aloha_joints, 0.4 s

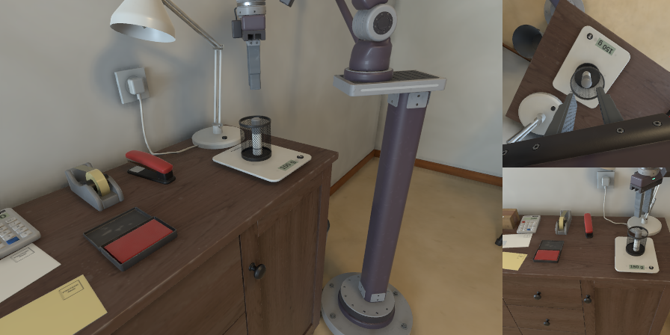R joints -6 21 25 118 -13 43 38, 433 98 210, 0 0 -100, 0 100 0, 35. Camera 492 833 353, -5 -89 -45, -100 8 -5
[-0.098, 0.374, 0.429, 2.057, -0.229, 0.754, 0.672, 0.32]

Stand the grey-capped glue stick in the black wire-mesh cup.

done
